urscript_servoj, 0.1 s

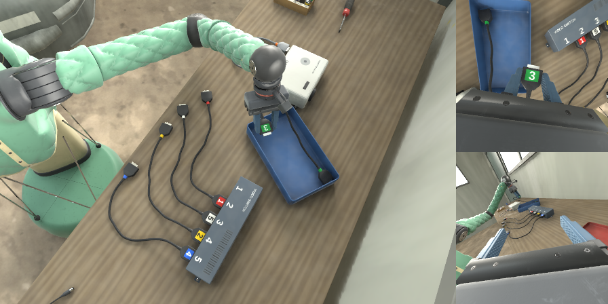R joints 51 34 -29 114 -63 58 -27, 687 -34 247, -7 100 -7, 99 6 -12, 110. L joints -47 72 80 109 -89 104 -8, 471 785 187, 32 -6 -94, -18 -98 1, 39. Torso joints 458. Camera 821 482 1014, -36 19 -92, 43 90 2
servoj([0.8823, 0.5971, -0.5123, 1.9952, -1.1033, 1.0201, -0.4760]) # right
rq_move(0) # right
servoj([-0.8155, 1.2604, 1.3937, 1.8990, -1.5554, 1.8214, -0.1315]) # left
rq_move(165) # left
set_torso([0.458])

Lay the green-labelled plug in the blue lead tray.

servoj([0.8813, 0.5982, -0.5116, 1.9967, -1.1035, 1.0195, -0.4758]) # right
servoj([-0.8295, 1.3249, 1.3609, 1.8454, -1.6133, 1.7861, 0.0099]) # left
rq_move(188) # left
